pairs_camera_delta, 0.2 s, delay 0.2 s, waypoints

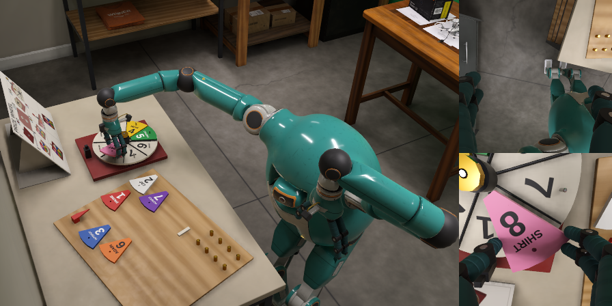R -441 -18 2006, -3 76 65, 63 52 -58, 74, tips 0 -50 145, 12 42 147, -12 40 147. L 226 200 1310, -3 74 67, -62 -54 57, 126, tips 0 75 145, 12 -74 147, -12 -74 147. Base. Camera 1426, 3 -75 -67

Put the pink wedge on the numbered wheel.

R: position x=-2 y=-1 z=+5 rotation rx=+0.2 ry=-0.2 rz=+0.1 grip=-15 thumb thumb_x=+0 thumb_y=+8 thumb_z=+0 index index_x=+0 index_y=-5 index_z=+0 middle middle_x=+0 middle_y=-8 middle_z=+0 | L: position x=+0 y=+1 z=+0 rotation rx=-0.1 ry=+0.0 rz=-0.1 | base forward=+0 left=+0 turn_left=+0.0
